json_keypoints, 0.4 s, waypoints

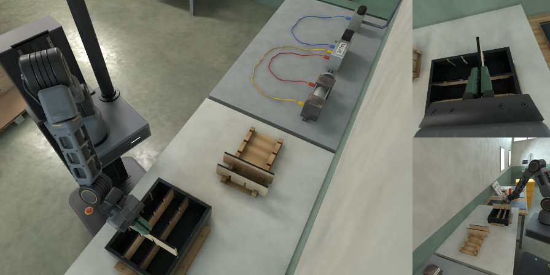R 529 -72 1024, 78 23 -58, 29 -96 0, 5. Base. Camera 886 -161 1933, -43 40 -81, 68 73 0
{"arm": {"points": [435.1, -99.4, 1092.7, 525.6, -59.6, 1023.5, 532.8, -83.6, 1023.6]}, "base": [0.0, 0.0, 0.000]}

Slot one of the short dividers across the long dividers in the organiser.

{"arm": {"points": [435.5, -98.3, 1063.4, 527.0, -61.5, 994.3, 532.7, -80.8, 994.5]}, "base": [0.2, 0.0, 0.000]}
